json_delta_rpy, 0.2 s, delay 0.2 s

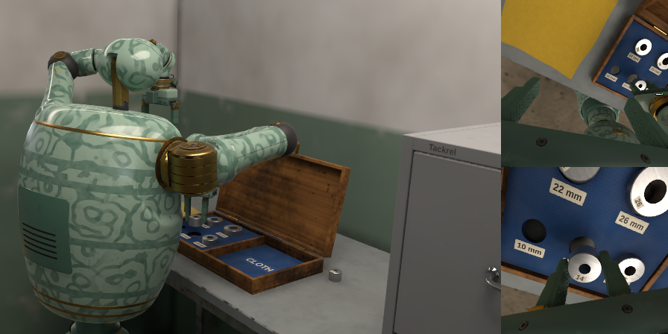R 395 23 921, 0 1 -100, 35 -93 -1, 39. L 443 224 1162, 0 0 -100, 0 -100 0, 110. Base. Camera -869 -1065 1474, 79 56 -23, 59 -81 5

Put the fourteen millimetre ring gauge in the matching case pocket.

{"right": {"position": {"x": 0.2, "y": 0.5, "z": -1.3}, "grip": 0.24}}
